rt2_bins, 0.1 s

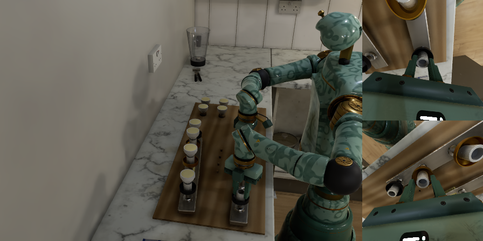R 377 152 1041, 0 0 -100, 31 95 0, 40. L 374 384 1014, 0 0 -100, -91 41 0, 28. Base. Camera 373 1304 1821, 18 -84 -51, -98 -20 -1

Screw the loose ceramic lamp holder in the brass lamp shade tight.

0 128 128 128 127 129 168 162 128 128 128 128 129 88 196 128 128 128
